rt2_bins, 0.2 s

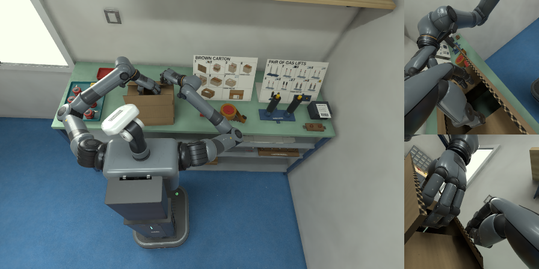R 579 -57 1080, 35 45 -82, 48 67 57, 0, tips 13 50 119, 24 49 123, 6 55 127, -13 48 121. L 491 21 1062, 0 1 -100, 7 100 1, 68, tips 17 -7 124, 27 -90 125, 6 -92 124, -17 -91 121. Base. Camera -324 -156 2044, 49 -10 -86, -6 -100 8

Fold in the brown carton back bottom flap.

0 128 129 121 126 130 149 255 127 126 129 128 129 128 128 128 128 128 128 128 124 128 149 128 128 154 132 128 120 129 127 135 128 128 134 128 129 134 128 128 128 128
